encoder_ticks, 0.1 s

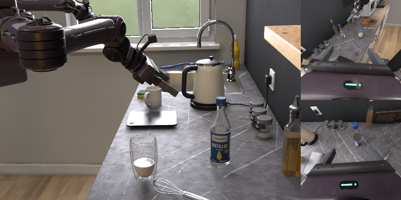R joints 90 104 -91 137 -53 -39 -39, 456 -415 292, 72 -27 -64, -46 -88 -15, 100. L joints 101 54 -101 88 -33 60 -137, 538 96 388, -13 -91 -38, -93 25 -27, 110. Torso joints 892. Camera -280 -1250 621, 59 74 -32, 78 -63 -4
3069,3236,1011,3608,1450,1609,1600,100,3194,2664,894,3052,1669,2735,493,110,892

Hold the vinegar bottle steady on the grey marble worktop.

3011,3050,967,3523,1390,1427,1774,100,3194,2665,894,3053,1669,2736,492,110,892
